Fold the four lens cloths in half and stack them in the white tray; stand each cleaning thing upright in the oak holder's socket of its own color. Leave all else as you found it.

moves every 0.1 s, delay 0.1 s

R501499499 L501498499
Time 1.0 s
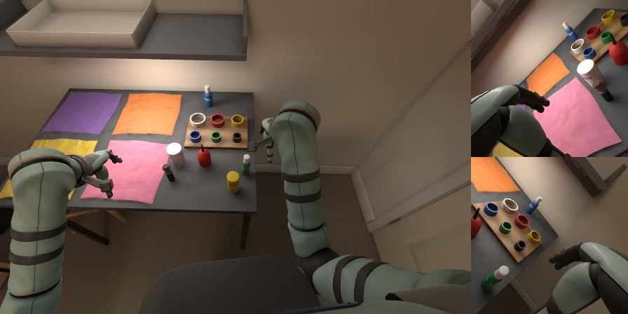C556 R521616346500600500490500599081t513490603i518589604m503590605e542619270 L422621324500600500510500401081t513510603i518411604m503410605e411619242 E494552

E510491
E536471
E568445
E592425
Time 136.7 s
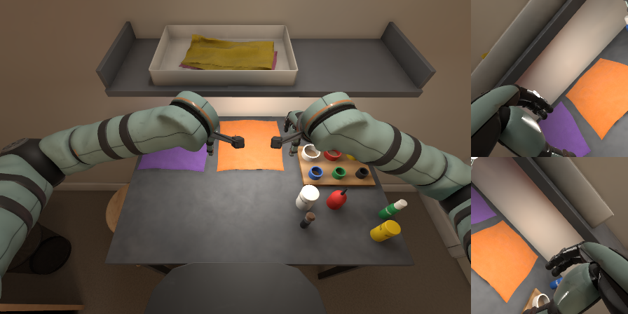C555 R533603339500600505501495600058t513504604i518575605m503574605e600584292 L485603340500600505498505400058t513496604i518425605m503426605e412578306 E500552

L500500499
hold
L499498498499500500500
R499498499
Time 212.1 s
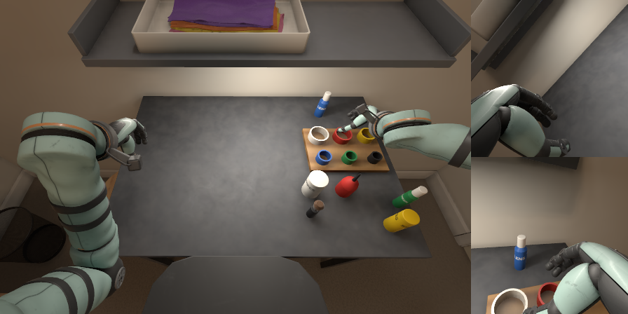C559 R582622363458584535565501576056t513505604i518574605m503573605e625560271 L445600323500600507498507400029t513481604i518440605m503440605e431619261 E500552

R515512524
R514512524
R514512523
R514511524
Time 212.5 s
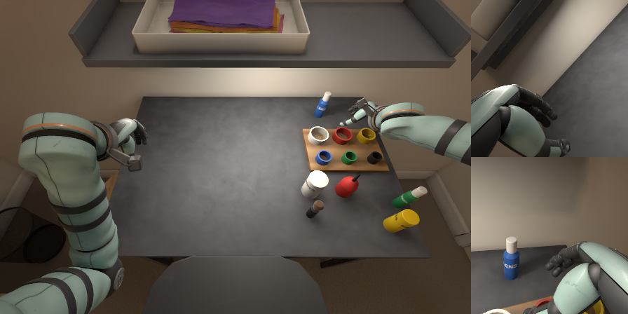C559 R589628374458584535565500576056t513505604i518574605m503573605e621564277 L445600323500600507498507400029t513481604i518440605m503440605e430619261 E500552

R512512525
R507512526
R502513526
R495510522
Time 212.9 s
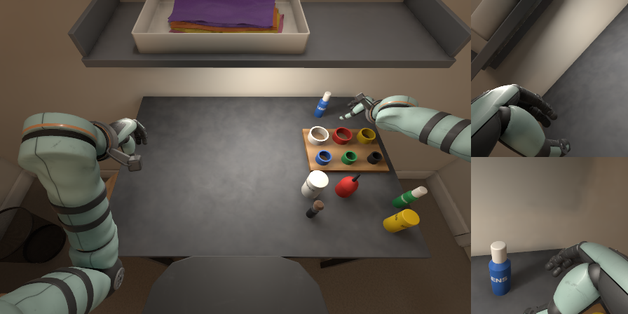C559 R592635386458584535565501576056t513505604i518574605m503573605e613568285 L445600323500600507498507400029t513481604i518440605m503440605e430619261 E500552

R489507517
R489504511
R491502506
R495500502
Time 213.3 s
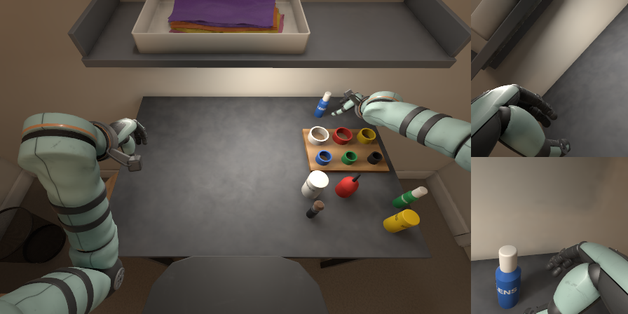C559 R588637390458584536565500576056t513505604i518574605m503573605e607572290 L445600323500600507498507400029t513481604i518440605m503440605e431619261 E500552

hold
hold
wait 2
R497499501t500502500m500499500
R494500503t500510500i500495500m500497500
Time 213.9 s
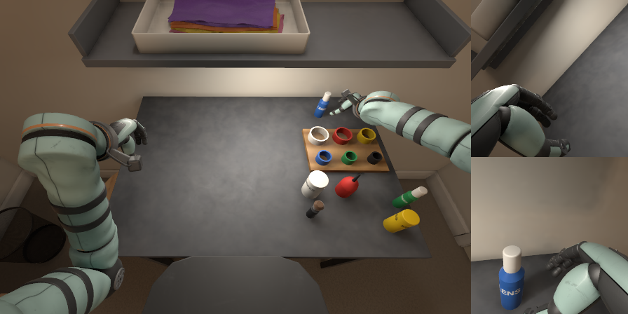C559 R588637391459584536565500576056t513505604i518574605m503573605e607572291 L445600323500600507498507400029t513481604i518440605m503440605e430619261 E500552

R491501506t500503500i500498500m500498500
R489501508t500506500i500497500m500498500e486501511
R488501509t500498500m500498500e485501512
R488502508
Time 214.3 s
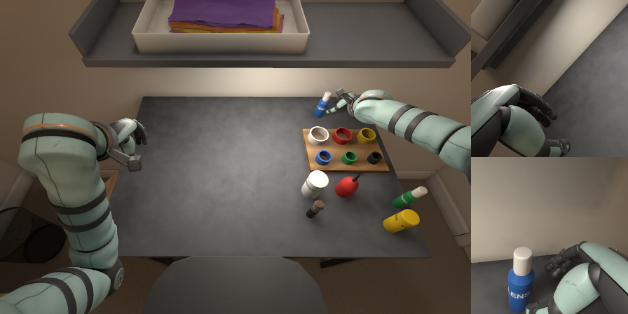C559 R583639395458584536565500576047t513511604i518570605m503571605e602573295 L445600323500600507498507400029t513481604i518440605m503440605e430619261 E500552

R490501507t500498500
R492500506
R493500504
R495499502
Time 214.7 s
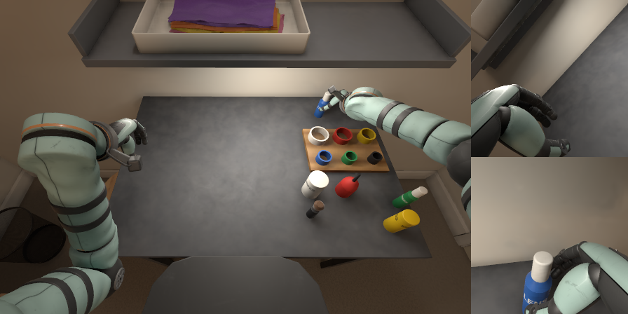C559 R580640398458584536565500576048t513509604i518570605m503570605e597574297 L445600323500600507498507400029t513481604i518440605m503440605e431619261 E500552

hold
R499498499
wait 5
R500498498
hold
hold
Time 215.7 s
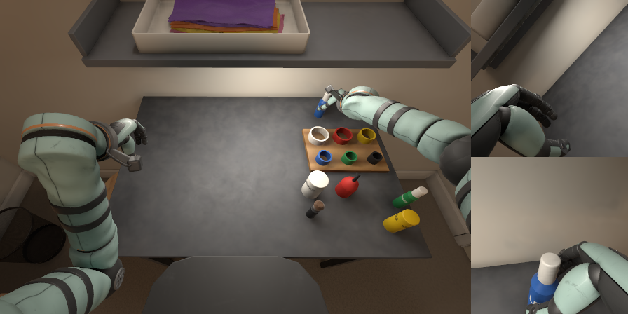C559 R579640398459584536565500576048t513509604i518570605m503570605e597574298 L445600323500600507498507400029t513481604i518440605m503440605e431619261 E500552

hold
Rt500505500i500495500m500495500
hold
Rt500505500i500495500
Rt500504500i500495500m500496500
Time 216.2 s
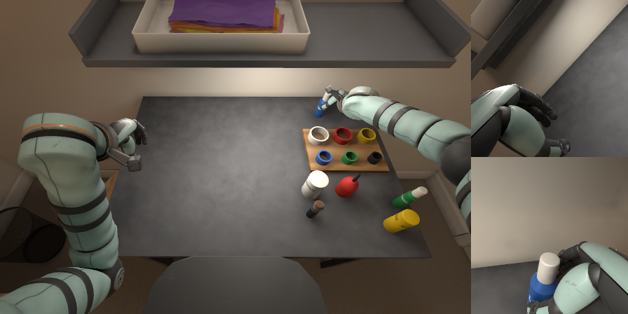C559 R579640398459584536565500576038t513514604i518565606m503565605e597574298 L445600323500600507498507400029t513481604i518440605m503440605e431619261 E500552

Rt500504500i500494500m500496500
Rt500504500i500494500m500496500
Rt500504500i500494500m500496500
Rt500504500i500496500m500496500
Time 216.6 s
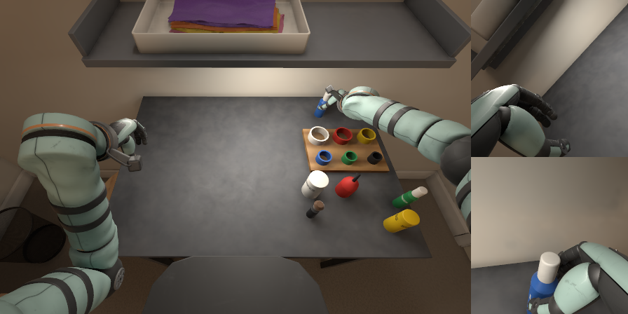C559 R579640398459584536565500576030t513517605i518559606m504560605e597574298 L445600323500600507498507400029t513481604i518440605m503440605e431619261 E500552

Rt500499500i500499500m500496501
Rm500498501
Rt500506499i500494499m500500499
Rt501513498i500491498m500499499
Rt501517496i499489497m500497498
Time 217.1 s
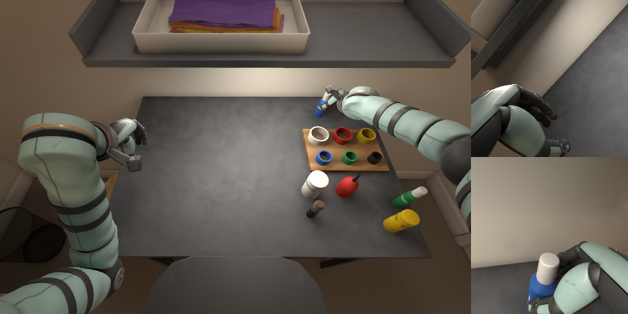C559 R579640398459584536565500576029t513517605i518557606m504559605e597574298 L445600323500600507498507400029t513481604i518440605m503440605e431619261 E500552

Rt501515497i499490497
Ri499489497m500496499
hold
hold
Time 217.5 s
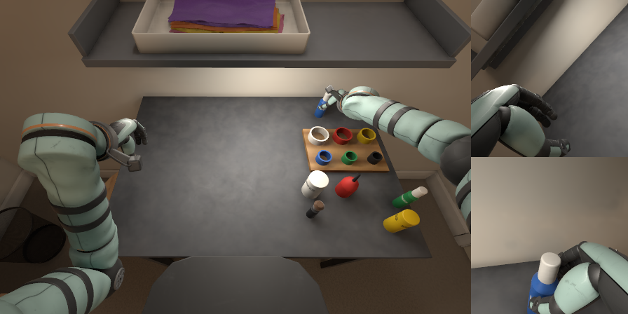C559 R579640398459584536565500576027t512518604i518557606m503558605e597574298 L445600323500600507498507400029t513481604i518440605m503440605e431619261 E500552

R499493497
R499487495
R498482490
R497478484
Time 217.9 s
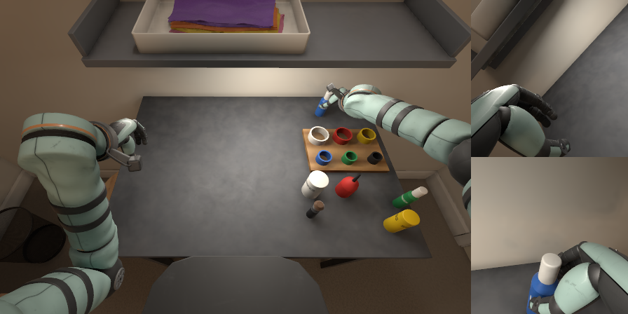C559 R579635395459584536566500575027t512518604i518557606m503558605e601572296 L445600323500600507498507400029t513481604i518440605m503440605e431619261 E500552

R497479479
R496483475
R495488473500499500500e519492485
R495491472500498500500e517492485
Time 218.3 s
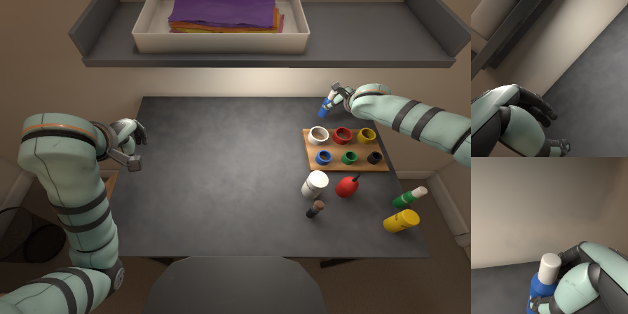C559 R577629386459584536565499576027t512518604i518557606m503558605e610569289 L445600323500600507498507400029t513481604i518440605m503440605e430619261 E500552

R495493472500495501500e517492484
R495494472500491501500
R494495472499489500500
R494495473499489500500
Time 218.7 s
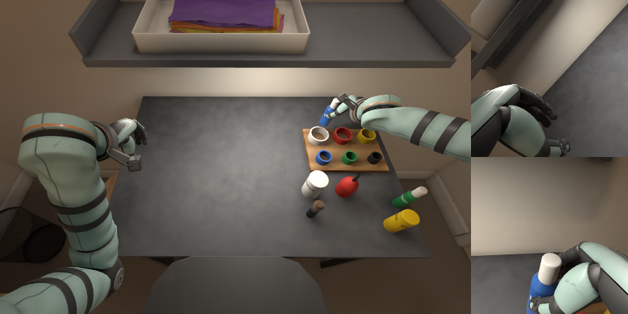C559 R575627373454584530555500584027t512518604i518557606m503558605e618565281 L445600323500600507498507400029t513481604i518440605m503440605e430619261 E500552

R494496472500489500500
R495497471500491500500
R495498472500494501500
R494499472
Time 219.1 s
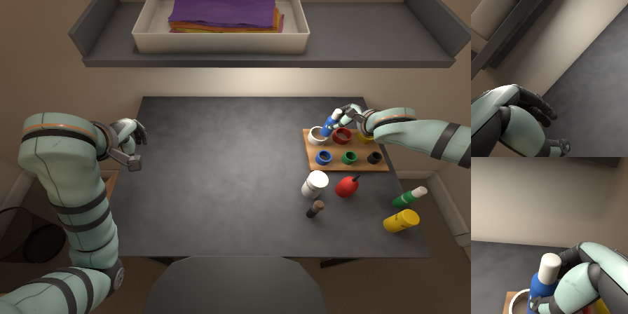C559 R573626360451583525545500589027t512518604i518557606m503558605e623562274 L445600323500600507498507400029t513481604i518440605m503440605e430619261 E500552

R494500471
R495500472500499500500
R495501475e505497489
R496502479
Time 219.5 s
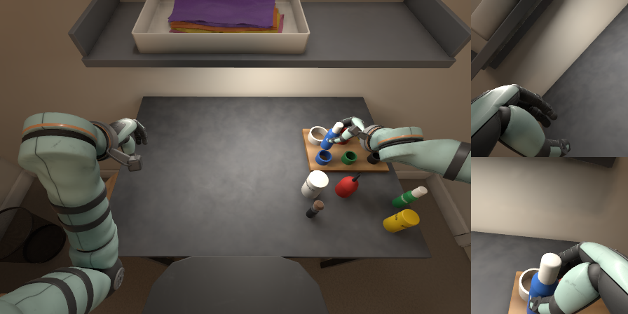C558 R571627349451583525544499590027t512518604i518557606m503558605e626561267 L445600324500600507498507400029t513481604i518440605m503440605e430620261 E500552

R497501485
R498500490
R499499495
hold
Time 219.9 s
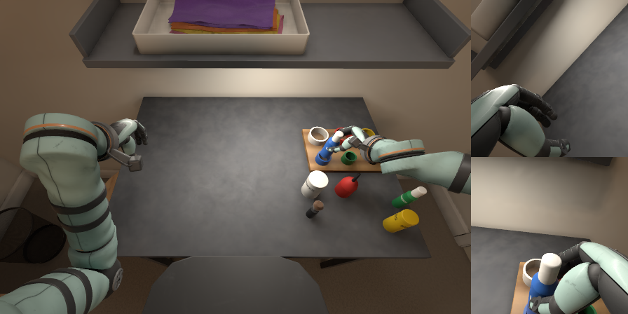C558 R570628346451583525544500590027t512518604i518557606m503558605e627561265 L445600324500600507498507400029t513481604i518440605m503440605e430619261 E500552

R499498499t502515497
hold
hold
R499500499499500499500
R499501500
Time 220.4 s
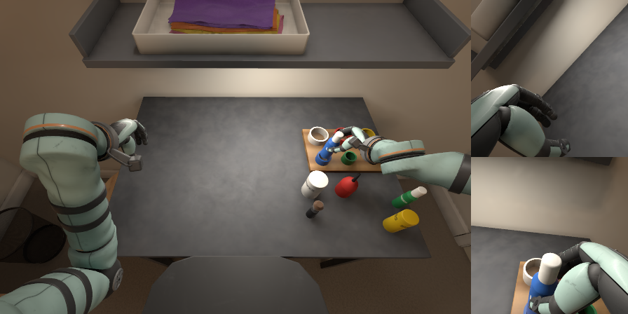C558 R570628346451584524544500590027t512518605i518557606m503558605e627561265 L445600324500600507498507400029t513481604i518440605m503440605e430619261 E500552

R500502500499500499500
R500502499499500499500
R499501499499500499500
hold
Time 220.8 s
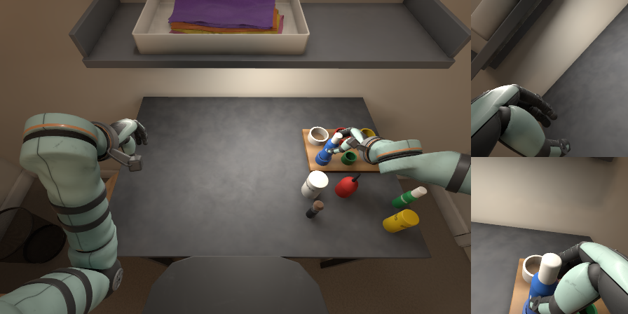C558 R570630346452585523544501590027t512518605i518557606m503558605e627562266 L445600324500600507498507400029t513481604i518440605m503440605e430619261 E500552

R499499499
R499500499
hold
R499500499
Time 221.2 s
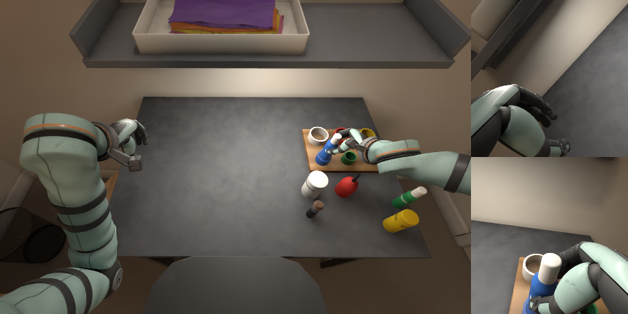C558 R570631346452585523544501590027t512518605i518557606m503558605e627562266 L445600324500600507498507400029t513481604i518440605m503440605e430619261 E500552

R499500499
R499500499
R500501499
R500502499
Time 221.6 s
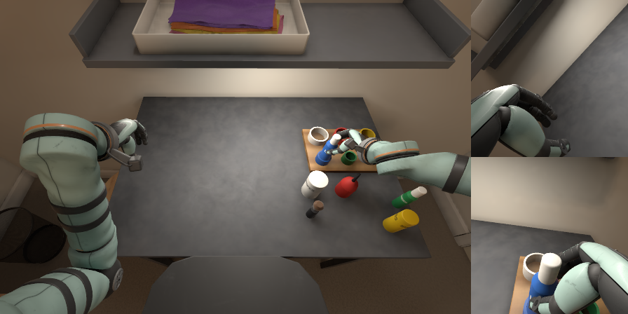C558 R570632346452585523544501590011t514529603i517548603m503556604e627563266 L445600324500600507498507400029t513481604i518440605m503440605e430619261 E500552

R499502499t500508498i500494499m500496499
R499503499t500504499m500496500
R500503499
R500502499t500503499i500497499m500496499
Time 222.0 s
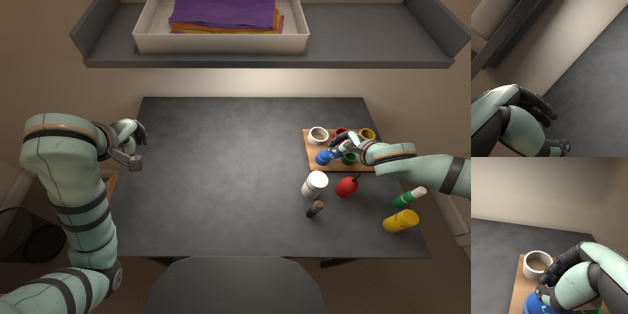C558 R570634346452585523544501590003t514534601i517545603m503553604e626565266 L445600324500600507498507400029t513481604i518440605m503440605e430619261 E500552

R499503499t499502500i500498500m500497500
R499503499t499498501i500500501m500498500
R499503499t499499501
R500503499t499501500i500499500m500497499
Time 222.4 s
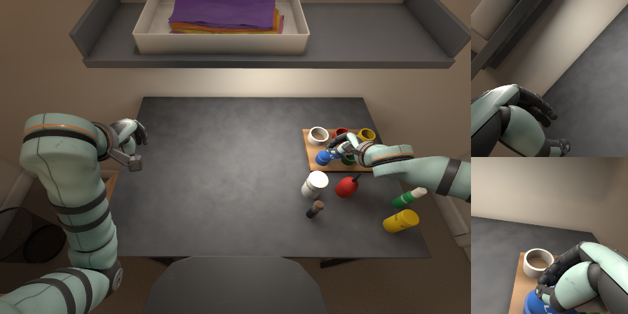C558 R570635346452585523544501590004t514533602i517545604m503553605e626566266 L445600324500600507498507400029t513481604i518440605m503440605e430619261 E500552

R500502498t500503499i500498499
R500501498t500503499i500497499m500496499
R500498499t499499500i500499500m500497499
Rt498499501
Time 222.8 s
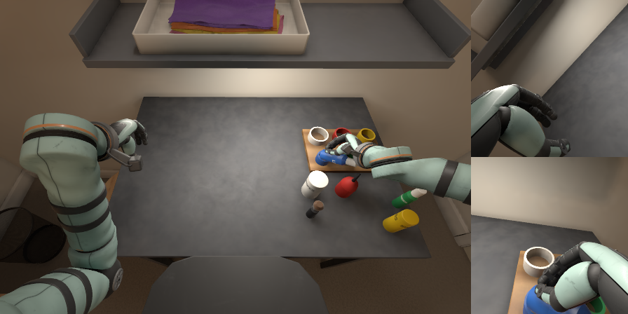C558 R570636346452585523544501590002t515533602i517544604m503551605e626567266 L445600324500600507498507400029t513481604i518440605m503440605e430619261 E500552

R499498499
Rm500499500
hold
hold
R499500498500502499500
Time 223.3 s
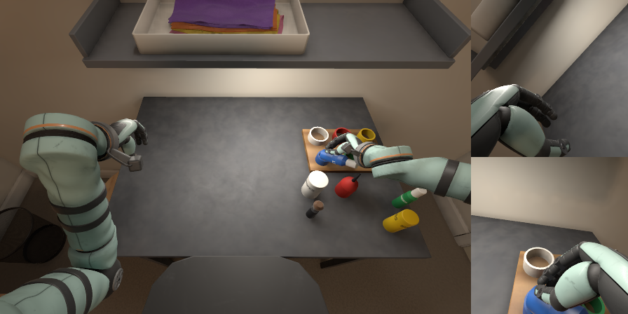C558 R570636346452585523544501590002t515533603i517544604m503551605e626566266 L445600324500600507498507400029t513481604i518440605m503440605e430619261 E500552

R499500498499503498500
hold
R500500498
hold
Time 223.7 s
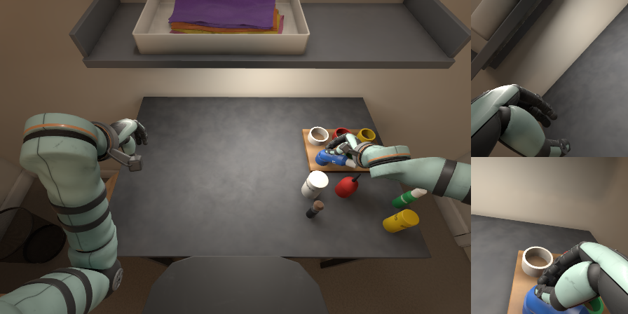C558 R570636346454586523547501588002t515533603i517544604m503551605e626567266 L445600324500600507498507400029t513481604i518440605m503440605e430619261 E500552

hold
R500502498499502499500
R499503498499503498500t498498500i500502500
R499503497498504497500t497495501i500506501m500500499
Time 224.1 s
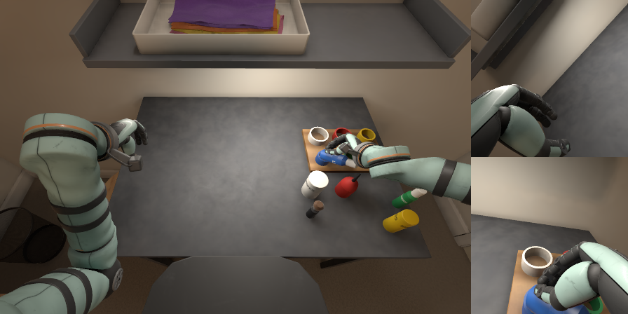C558 R570636346456587524549501587002t516534603i517545604m503552605e625568267 L445600324500600507498507400029t513481604i518440605m503440605e430620261 E500552

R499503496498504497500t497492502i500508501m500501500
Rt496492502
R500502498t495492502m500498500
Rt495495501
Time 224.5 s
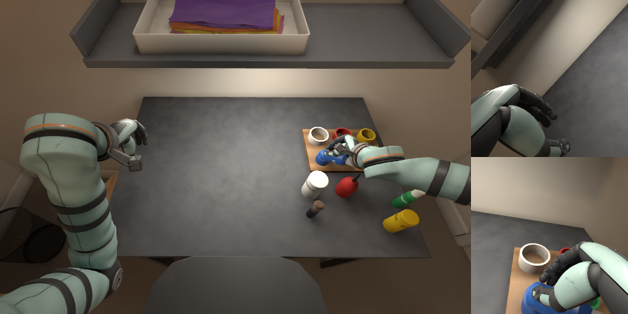C558 R570637346459588524552501586015t515526605i517552605m504555606e625569267 L445600324500600507498507400029t513481604i518440605m503440605e430619261 E500552

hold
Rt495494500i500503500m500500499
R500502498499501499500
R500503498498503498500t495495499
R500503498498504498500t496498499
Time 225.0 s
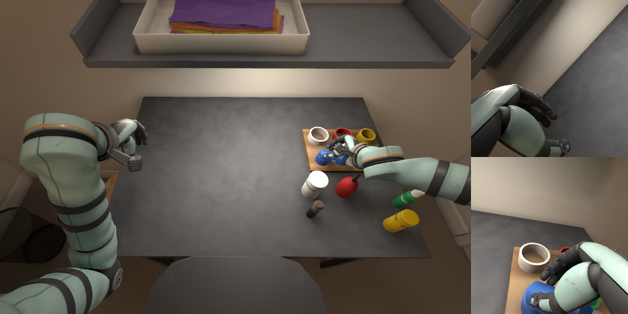C558 R570637345460589524553501585023t512520605i518555605m504556605e624569268 L445600324500600507498507400029t513481604i518440605m503440605e430619261 E500552

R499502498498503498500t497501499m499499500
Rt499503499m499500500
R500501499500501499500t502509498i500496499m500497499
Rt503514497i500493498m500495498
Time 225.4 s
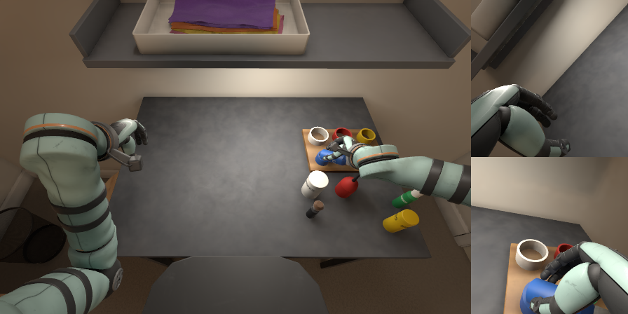C558 R570638345463590524556501583024t512520604i518555605m503558605e624570268 L445600324500600507498507400029t513481604i518440605m503440605e430619261 E500552

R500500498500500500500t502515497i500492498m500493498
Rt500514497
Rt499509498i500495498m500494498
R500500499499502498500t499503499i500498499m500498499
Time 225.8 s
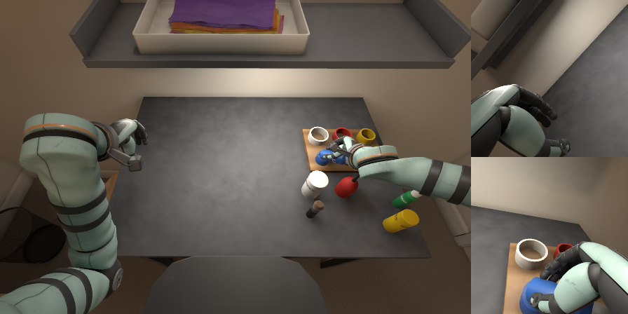C558 R570638345463590524556501583021t514522604i518554605m503559605e624570268 L445600324500600507498507400029t513481604i518440605m503440605e430619261 E500552

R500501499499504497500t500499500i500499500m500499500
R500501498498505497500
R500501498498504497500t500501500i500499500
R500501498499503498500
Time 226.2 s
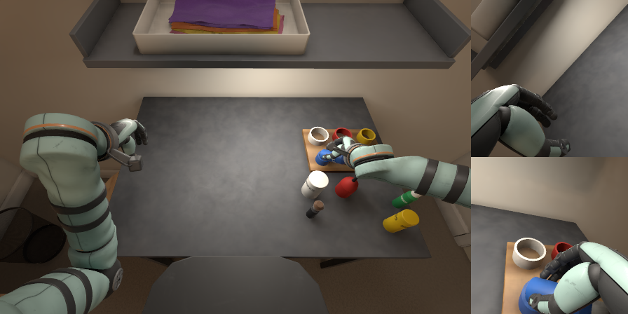C558 R571639345469592524561501579024t515521604i519555605m503559606e622572270 L445600324500600507498507400029t513481604i518440605m503440605e430619261 E500552

Rt499502500
Ri499498499
Rt498502499m500497499
Rt498503499
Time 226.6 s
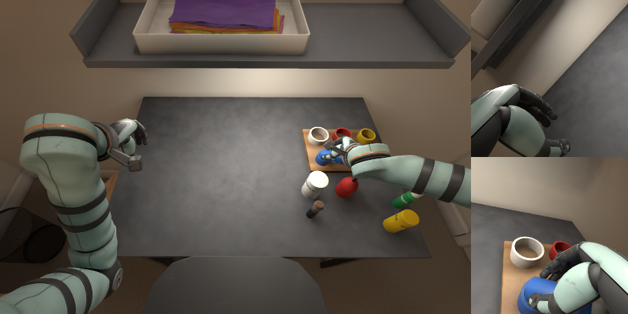C558 R571639345469592524562500578024t515521604i518555605m503560606e622572270 L445600324500600507498507400029t513481604i518440605m503440605e430619261 E500552

Ri499497500
Rt497501500i499500500
R501501498t499500500m500499500
R501503497499501499500t500499500i500500499m500501500
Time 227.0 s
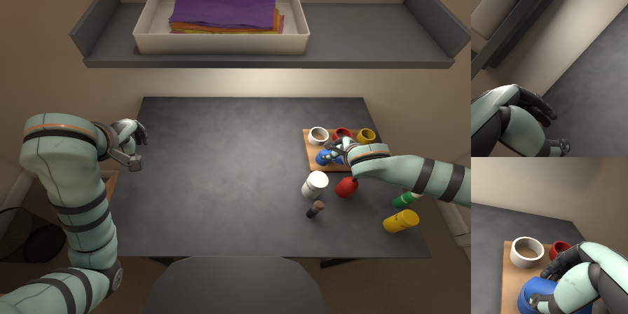C558 R571639345469592524562500578025t515520604i518556605m503559606e622572270 L445600324500600507498507400029t513481604i518440605m503440605e430619261 E500552

R502504497
R502503497499501499500i500499500
R502502497
hold
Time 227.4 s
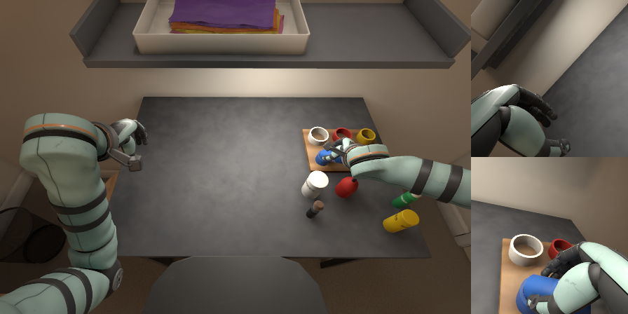C558 R571640345471593523563500577028t516519604i519559605m503560606e622573270 L445600324500600507498507400029t513481604i518440605m503440605e430619261 E500552

Ri500496499
Rt499502500
Rt496500500i499498499m500498499
Rt497500500i499500500m500494499
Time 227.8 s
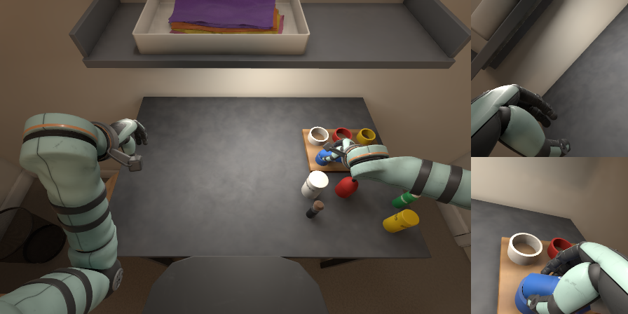C558 R572640345471593523563500577029t516518604i519559605m503560606e622573270 L445600324500600507498507400029t513481604i518440605m503440605e430619261 E500552

hold
Rt499505500i499497500m500499500
Rt500515497i499492498m501499499
Rt501520495i499489497m501498498
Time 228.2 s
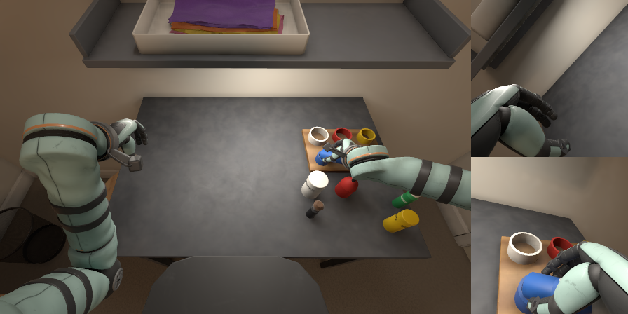C558 R572641344471593523563501577028t514518605i518559605m503558605e622573270 L445600324500600507498507400029t513481604i518440605m503440605e430619261 E500552

Rt501518495m500496498
Ri500488497m500494498
Rm500494499
Rm500495499
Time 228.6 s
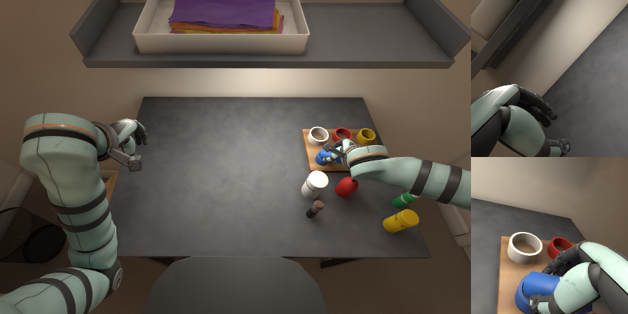C558 R572641344471593523563501577026t514520604i518559605m503558605e622573270 L445600324500600507498507400029t513481604i518440605m503440605e430619261 E500552

Ri499488497
hold
R499498499500500499500
R500498499499500498500
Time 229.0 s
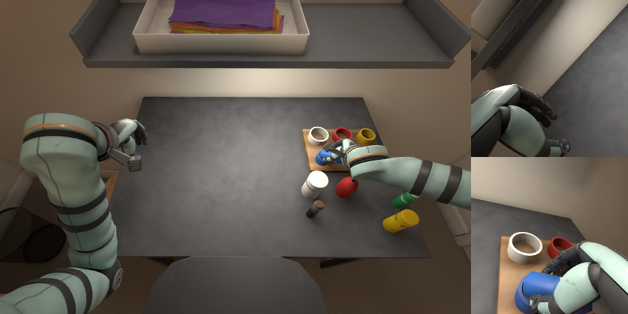C558 R572641344471593523564500577026t514520604i518559605m503558605e622573270 L445600324500600507498507400029t513481604i518440605m503440605e430619261 E500552

R500497499498500497500
R500496498496500496500
R500496498495500496500
R499496499495500495500
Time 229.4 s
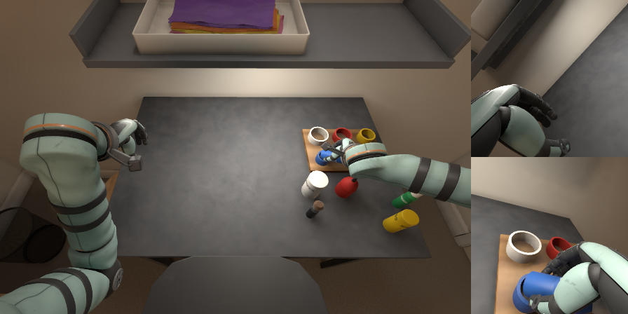C558 R572640344476596518564501577026t514520604i518559605m503558605e621573272 L445600324500600507498507400029t513481604i518440605m503440605e430619261 E500552

R499496500496500495500
R499496500496500495500
R499497500495500495500
R498498500495500495500
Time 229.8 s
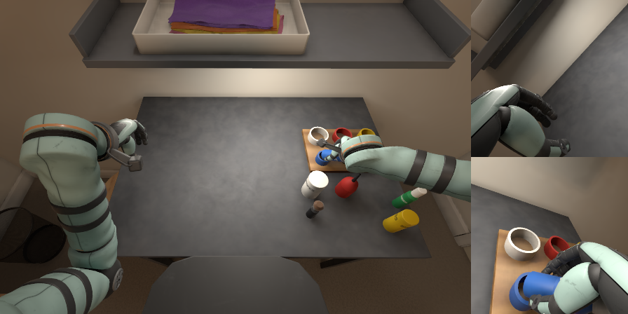C558 R572639344483598512564502577026t514520604i518559605m503558605e619572275 L445600324500600507498507400029t513481604i518440605m503440605e430619261 E500552

R498498500496500495500
R498498500496500495500
R499497500495500496500e494497511
R499497500495500496500
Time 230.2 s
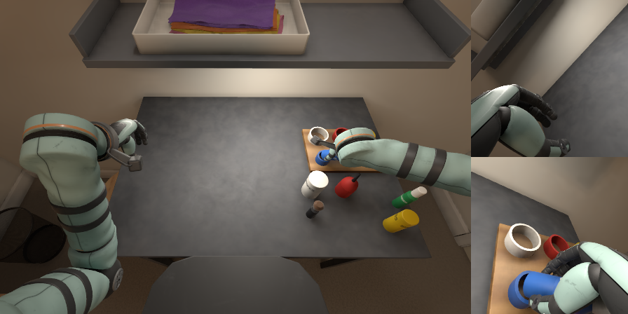C558 R572639344490599505564503577026t514520604i518559605m503558605e617572279 L445600323500600507498507400029t513481604i518440605m503440605e430620261 E500552

R498498501496500495500
R498498500496500495500
R498497500495500495500t502519494i499486496m500494498
R498498501495500495500t502521494i499485496m500493498
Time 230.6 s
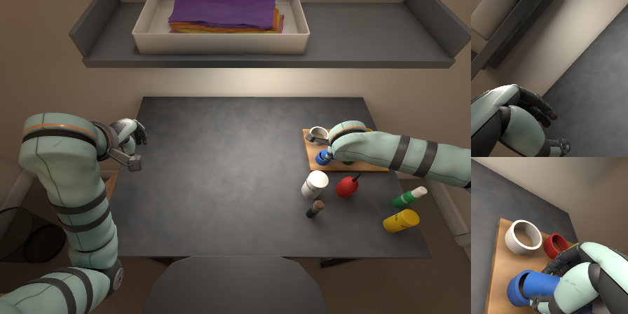C559 R572639344498600497564504577026t514520604i518559605m503558605e614572283 L445600323500600507498507400029t513481604i518440605m503440605e430619261 E500552

R498498501495500495500t502524492i499483495
R499498500495500495500
R498498500496500495500
R498499500496500495500
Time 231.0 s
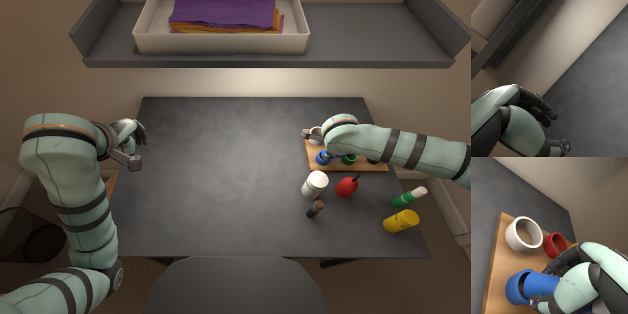C559 R571639344504599490564505576025t514520604i517559605m502558605e610573287 L445600323500600507498507400029t513481604i518440605m503440605e430619261 E500552

R498499500496500495500
R498498501496500495500
R499498501496500496500
R498499500496500496500
